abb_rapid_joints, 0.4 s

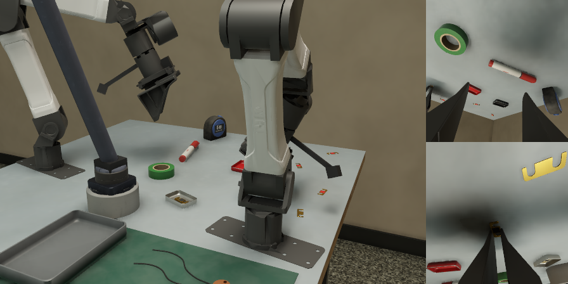R joints 13 -19 145 54 65 -91, 219 -232 814, -9 41 -91, -97 -23 -1, 11. L joints 42 -15 118 51 83 -11, 253 110 925, 24 -38 -90, 82 57 -2, 75. Camera -491 -579 1173, 78 54 -31, 57 -82 0
T_ROB_R: MoveAbsJ [12.8,-18.8,144.5,54.1,65.3,-90.5], vmax, fine, tool0;
T_ROB_R: g_MoveTo 11.0;
T_ROB_L: MoveAbsJ [42.2,-15.1,118.0,51.5,83.3,-11.4], vmax, fine, tool0;
T_ROB_L: g_MoveTo 75.0;

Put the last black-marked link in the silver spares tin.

T_ROB_R: MoveAbsJ [13.5,-20.7,140.8,58.2,61.3,-92.7], vmax, fine, tool0;
T_ROB_R: g_MoveTo 8.3;
